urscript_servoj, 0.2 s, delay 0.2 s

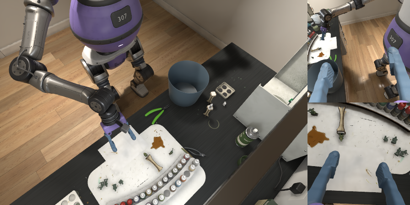R joints 53 46 -55 83 -134 69 38, 644 -360 117, 50 -6 -87, -12 -99 0, 71. L joints 52 53 -19 111 -51 89 -31, 388 199 432, -14 -87 -46, -99 10 13, 100. Torso joints 238. Camera 899 -431 862, -37 33 -87, 65 76 1
servoj([0.9289, 0.7995, -0.9597, 1.4485, -2.3301, 1.2041, 0.6681]) # right
rq_move(74) # right
servoj([0.9120, 0.9241, -0.3370, 1.9356, -0.8871, 1.5542, -0.5430]) # left
rq_move(0) # left
set_torso([0.238])

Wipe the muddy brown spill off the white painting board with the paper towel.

servoj([0.9278, 0.7929, -0.9613, 1.4255, -2.3342, 1.1875, 0.6600]) # right
